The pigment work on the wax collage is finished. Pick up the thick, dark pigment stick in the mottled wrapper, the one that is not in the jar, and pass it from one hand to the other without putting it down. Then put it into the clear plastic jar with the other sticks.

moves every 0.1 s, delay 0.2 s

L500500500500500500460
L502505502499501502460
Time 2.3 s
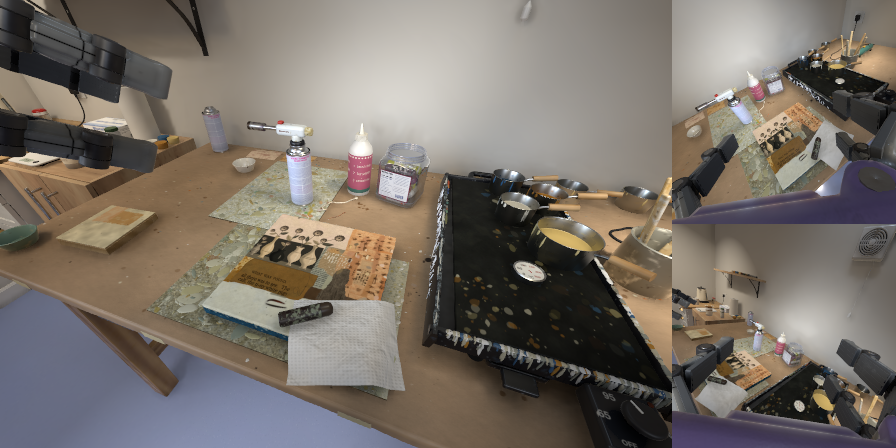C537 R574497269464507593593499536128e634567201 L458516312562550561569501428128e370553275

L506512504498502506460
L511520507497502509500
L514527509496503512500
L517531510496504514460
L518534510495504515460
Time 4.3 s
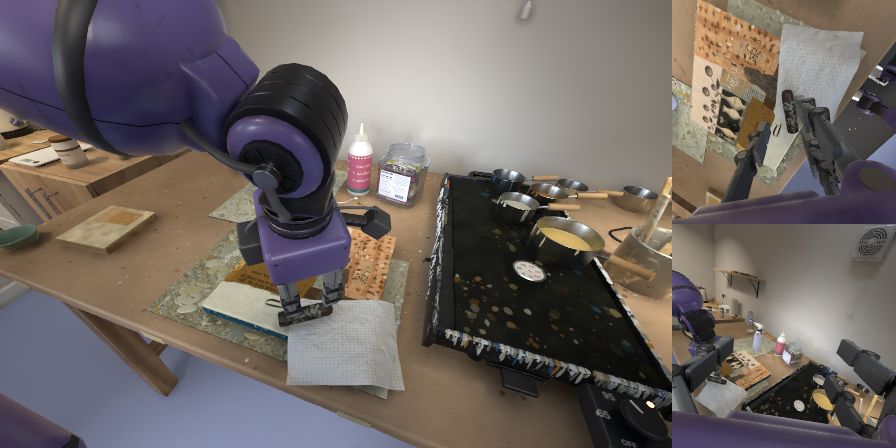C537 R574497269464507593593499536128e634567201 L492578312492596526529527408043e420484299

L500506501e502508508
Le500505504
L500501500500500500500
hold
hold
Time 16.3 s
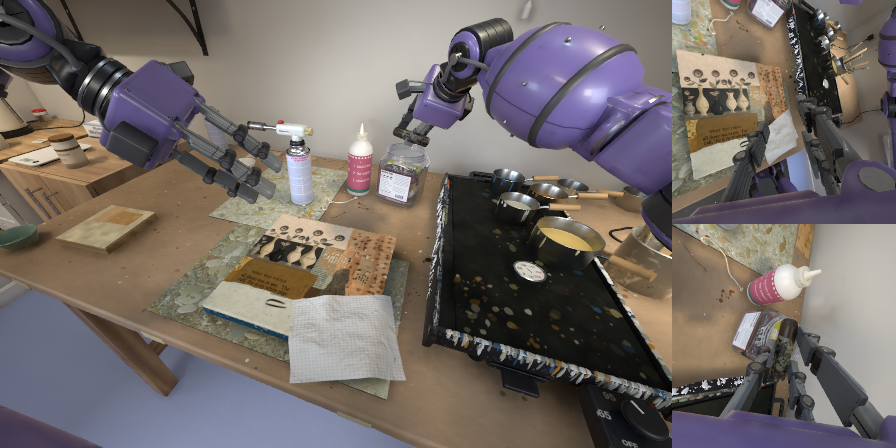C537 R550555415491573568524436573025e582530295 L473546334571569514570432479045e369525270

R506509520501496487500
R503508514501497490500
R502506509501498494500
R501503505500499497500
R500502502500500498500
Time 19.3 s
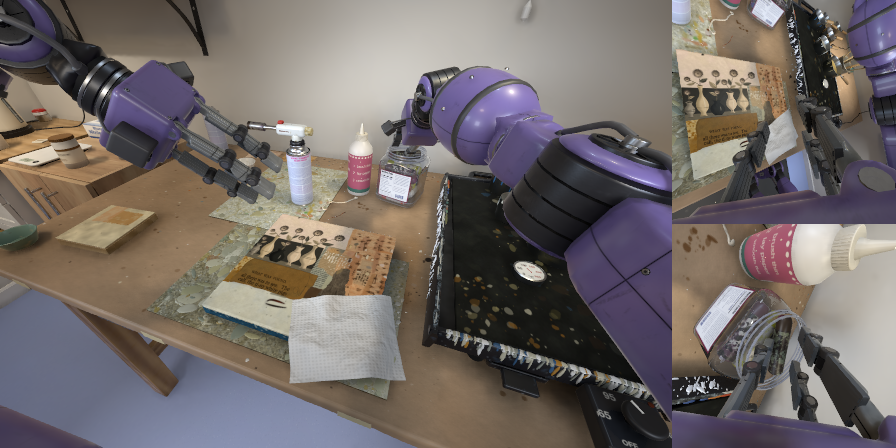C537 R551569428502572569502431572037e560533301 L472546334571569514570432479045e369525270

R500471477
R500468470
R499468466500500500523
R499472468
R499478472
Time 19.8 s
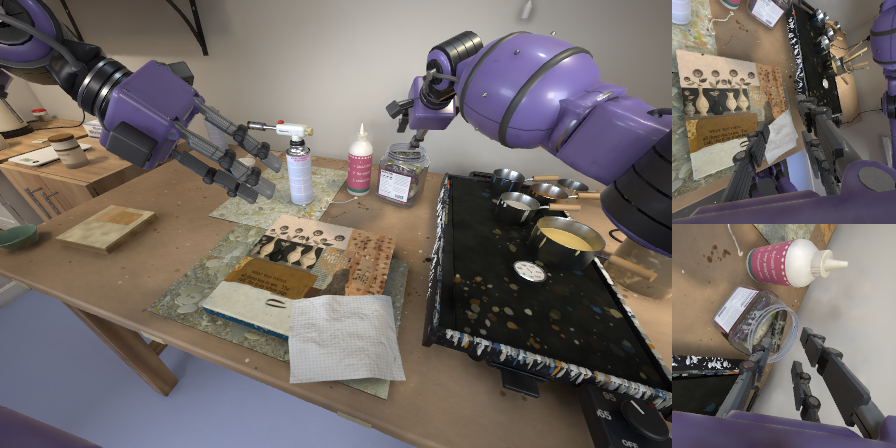C537 R551554415502571570502430571037e581527295 L472546334571569514570432479045e369525270

R499485478
R500490484
R500495492
hold
hold
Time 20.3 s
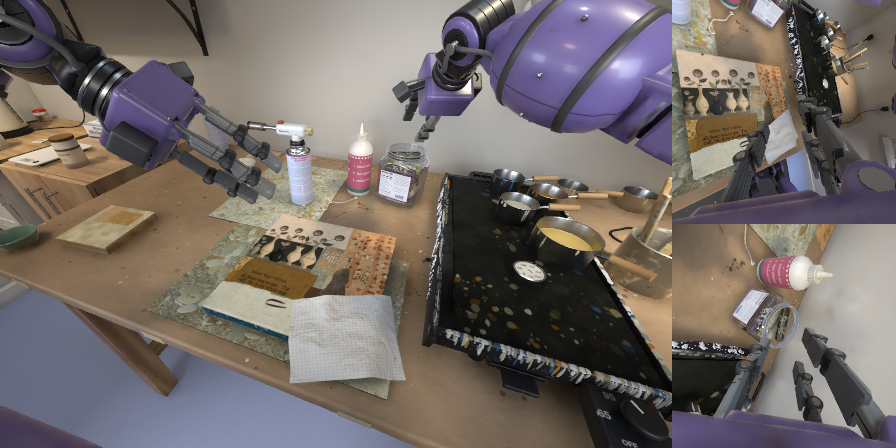C537 R551547404502572570502430572058e590523290 L472546334571569514570432479045e369525270

R499500500
hold
hold
hold
hold
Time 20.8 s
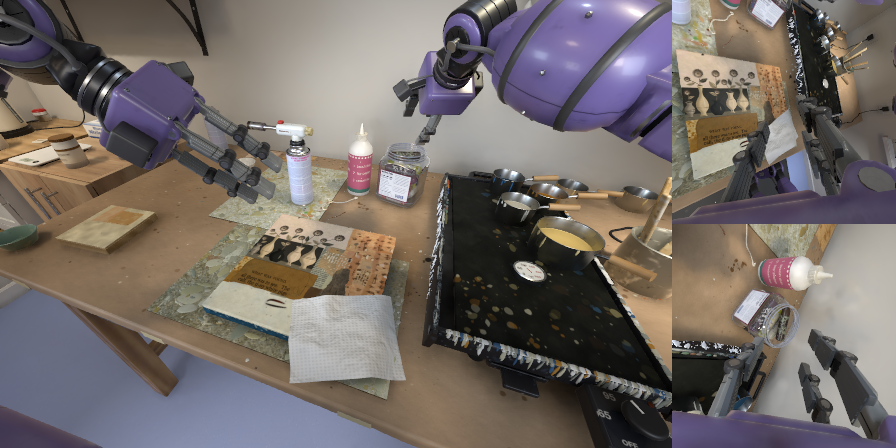C537 R551546404502572570502430572060e590523290 L472546334571569514570432479045e369525270

hold
hold
hold
hold
hold
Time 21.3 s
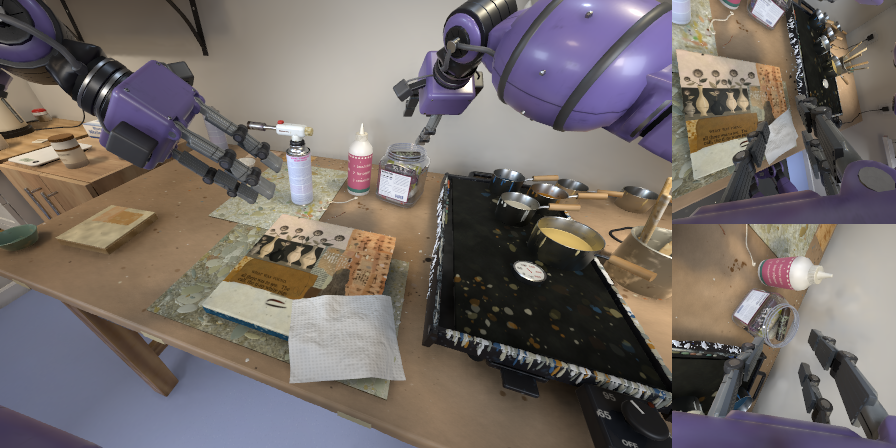C537 R551546404502572570502430572060e590523290 L472546334571569514570432479045e369525270

hold
hold
hold
hold
hold
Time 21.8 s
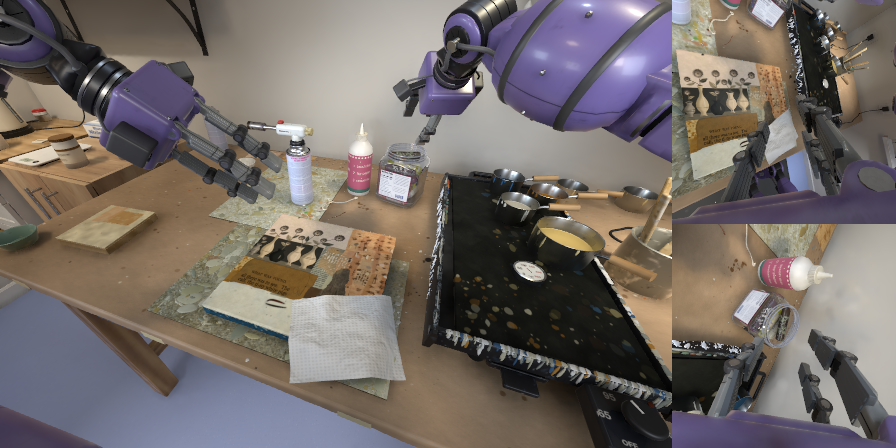C537 R551547404502572570502430572060e590523290 L472546334571569514570432479045e369525270

hold
hold
hold
hold
hold
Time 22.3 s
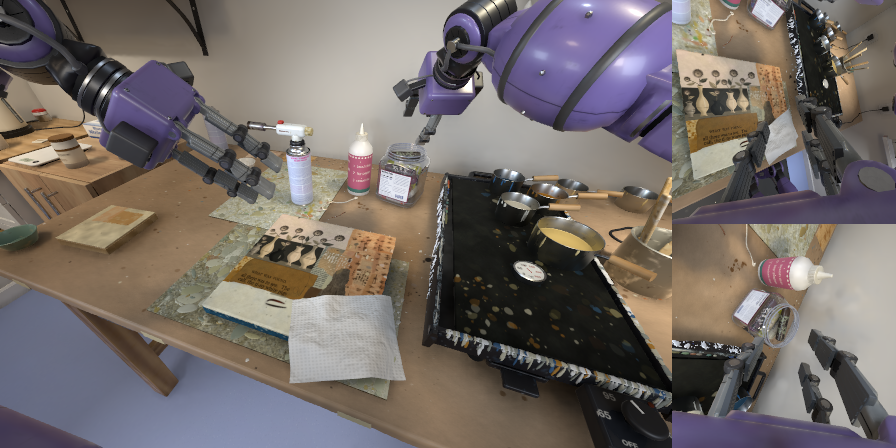C537 R551547404502572569502430572060e590523290 L472546334571569514570432479045e369525270

done
